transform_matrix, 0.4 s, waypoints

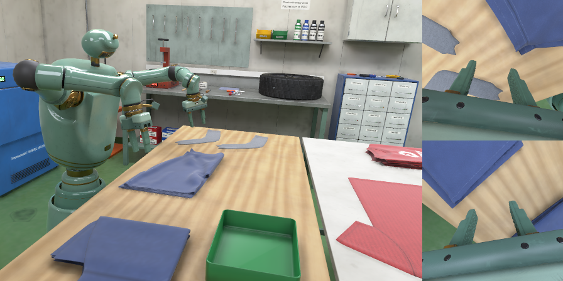R 501 -394 173, 22 -2 -97, 87 -44 21, 54. L 570 140 152, 16 13 -98, -76 -62 -20, 54. Base. Camera 929 -1402 525, -18 94 -28, 98 20 5
right matrix: 0.439 0.871 0.222 0.501 0.895 -0.445 -0.024 -0.394 0.077 0.209 -0.975 0.173; gripper: 0.054
left matrix: 0.631 -0.759 0.162 0.570 -0.776 -0.618 0.125 0.140 0.005 -0.205 -0.979 0.152; gripper: 0.054
base: 0.000 0.000 0.000

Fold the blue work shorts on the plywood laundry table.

right matrix: 0.439 0.871 0.220 0.501 0.895 -0.445 -0.024 -0.395 0.077 0.208 -0.975 0.173
left matrix: 0.631 -0.759 0.161 0.570 -0.776 -0.618 0.126 0.140 0.004 -0.204 -0.979 0.152
base: 0.036 -0.011 0.000
